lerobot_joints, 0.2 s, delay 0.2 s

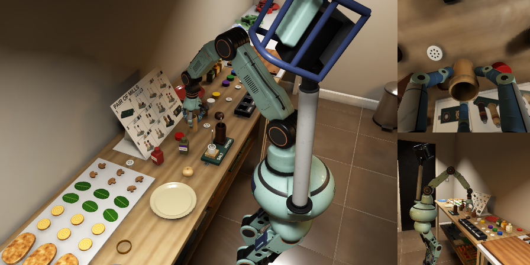R joints 34 37 99 7 39 -72, 416 -292 58, 0 1 -100, 84 54 1, 48, tips 0 -31 147, 27 16 147, -29 17 147. Torso joints 294. Base. Camera 86 1043 1088, 17 -76 -63, -98 -21 -1
{"j1.pos": 34.3, "j2.pos": 36.5, "j3.pos": 99.2, "j4.pos": 6.6, "j5.pos": 39.0, "j6.pos": -71.8, "grip.pos": 34, "thumb_x.pos": 0.0, "thumb_y.pos": -31.2, "thumb_z.pos": 147.0, "index_x.pos": 27.1, "index_y.pos": 15.8, "index_z.pos": 146.9, "middle_x.pos": -29.3, "middle_y.pos": 17.0, "middle_z.pos": 146.9, "t1.pos": 294.3, "forward.pos": 0.0, "left.pos": 0.0, "turn_left.pos": 0.0}

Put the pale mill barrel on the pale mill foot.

{"j1.pos": 34.5, "j2.pos": 33.3, "j3.pos": 99.0, "j4.pos": 6.1, "j5.pos": 42.5, "j6.pos": -72.4, "grip.pos": 22, "thumb_x.pos": 0.0, "thumb_y.pos": -15.2, "thumb_z.pos": 140.9, "index_x.pos": 6.1, "index_y.pos": 2.8, "index_z.pos": 137.9, "middle_x.pos": -9.3, "middle_y.pos": 5.0, "middle_z.pos": 138.9, "t1.pos": 294.3, "forward.pos": 0.1, "left.pos": 0.0, "turn_left.pos": 0.0}
